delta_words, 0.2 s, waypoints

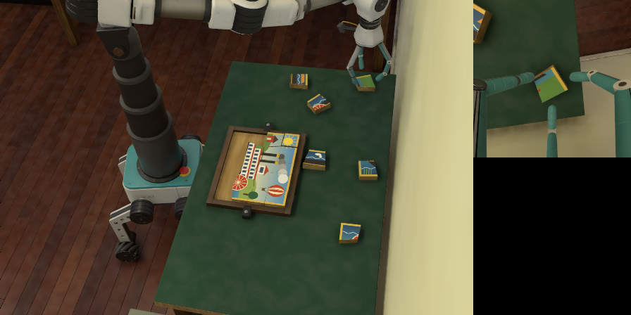R 267 1313 1324, 0 100 0, 80 0 60, 65, tips 0 -39 199, 34 20 199, -34 20 199. Base. Camera 1354, -8 78 62, 99 10 0

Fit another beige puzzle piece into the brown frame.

R right 1 down 16 tipaway 0 close 1t500501500i499499500m501499500 B500500500
